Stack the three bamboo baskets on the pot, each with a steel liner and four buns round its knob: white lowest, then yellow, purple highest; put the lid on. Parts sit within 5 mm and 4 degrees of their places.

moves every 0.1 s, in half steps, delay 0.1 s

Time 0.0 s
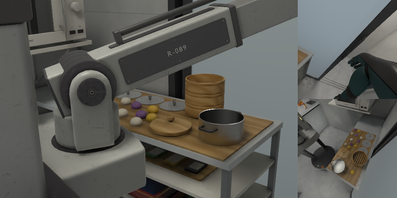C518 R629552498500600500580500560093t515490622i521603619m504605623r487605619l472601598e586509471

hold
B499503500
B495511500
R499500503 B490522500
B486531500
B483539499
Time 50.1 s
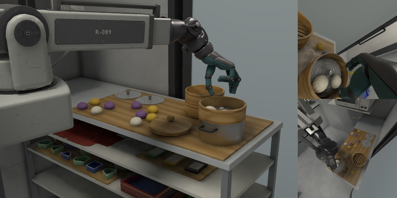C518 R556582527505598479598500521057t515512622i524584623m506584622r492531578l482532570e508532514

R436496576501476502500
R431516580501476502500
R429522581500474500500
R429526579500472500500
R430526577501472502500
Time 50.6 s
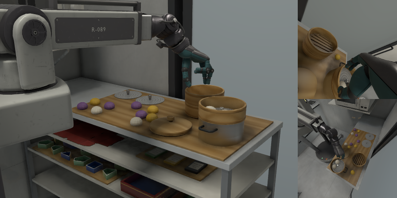C518 R538582548510597480590500543057t515512622i524584623m506584622r492531578l482532570e494530524

R429526575501470502500
R426526574503468501500
R422526569503468501500
R418526566501470502500
R415528564501470502500
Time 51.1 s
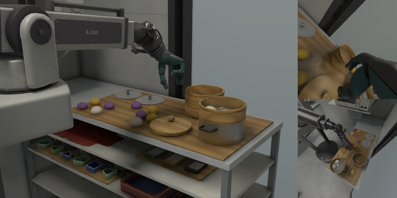C518 R517589568516597483574499567057t515512622i524584623m506584622r492531578l482532570e479535534

R412526558501468502500
R410526553502468504500
R408526549502468504500
R406526545501470502500
R405526542501470502500
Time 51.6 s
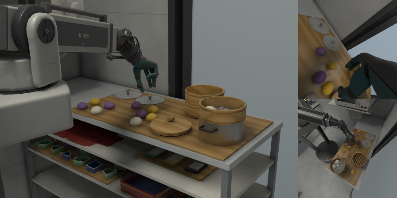C518 R492596584519597488552500585057t515512622i524584623m506584622r492531578l482532570e463541541

R405526537501472502500
R403524534501472502500
R400526531501474502500
R400526531502476504500
R400524531502476504500
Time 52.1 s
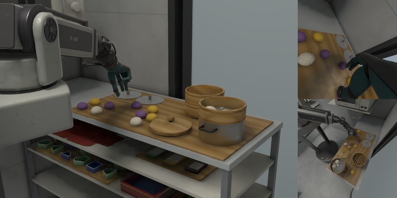C518 R465602594522597493529500596057t515512622i524584623m506584622r492531578l482532570e446546545

R402524530501478502500
R410524528501482502500
R426524525501486502500
R452528515
R478530506
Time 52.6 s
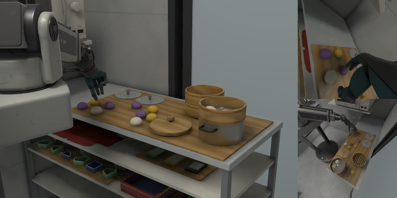C518 R441609601523597498512500599057t515512622i524584623m506584622r492531578l482532570e430551550

R495520503
hold
hold
hold
R504516500
R504532500
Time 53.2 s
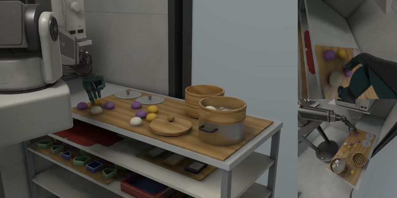C518 R439612602522598498512500599057t515512622i524584623m506584622r492531578l482532570e427555551

R504542500
R504546500t500502500i500498500m500499500
R504540498t500505500i500495500m500495500
R502528499i500495500
R502514499i500495500m500495500
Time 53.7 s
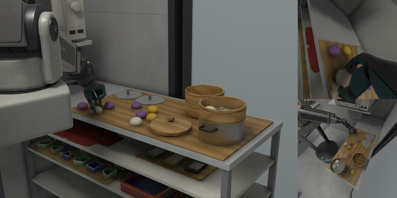C518 R440623602522598498512500599054t515513622i524582623m506583622r492531578l482532570e428564552

R502502499i500496500m500496500
Rt500501500m500496500
R503500501t500502500
Rt500503500
R502498499t500501500i500498500
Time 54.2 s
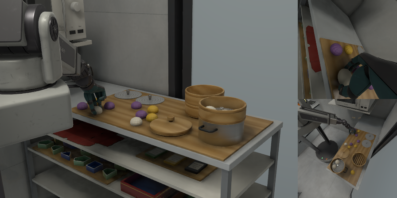C518 R440625602522598498512500599045t515516622i524577623m506576622r492531578l482532570e428565552

R502498499t500502499m500499500r500499497l501500498
Rt500502499i500497500m500498500r500499496
R504492498l501500497
R504480498t500502500r500499497
R503468501t500503500i500498500m500498500
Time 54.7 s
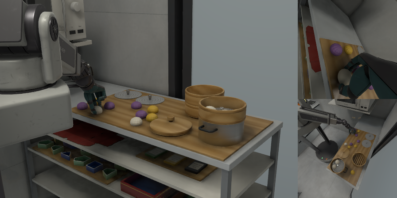C518 R440624602522598498512500599042t515518622i524575623m506574623r492531575l482532568e428565552

R503460501r500500498l501500499
R502464499i500498500
R502474499
R502486499r499500500l501500501
hold
